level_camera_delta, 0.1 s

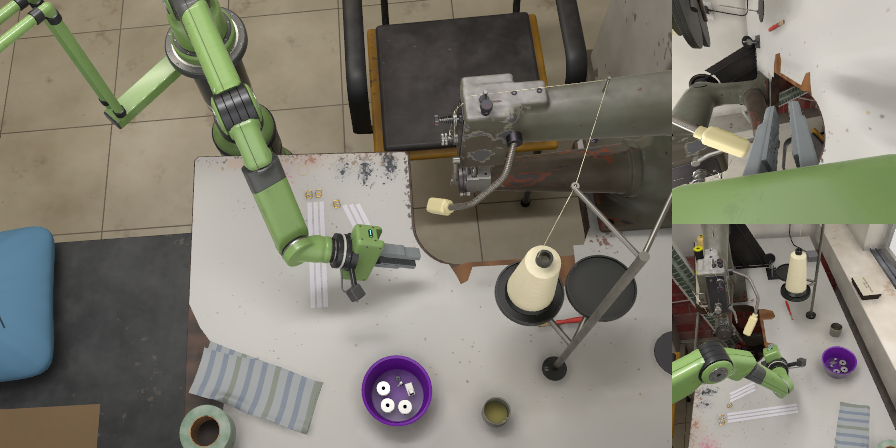R 22 1320 479, 92 38 1, -36 88 -32, 15. Camera 1406, -9 92 39, 99 10 0

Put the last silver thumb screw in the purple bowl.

R527502563525504473500
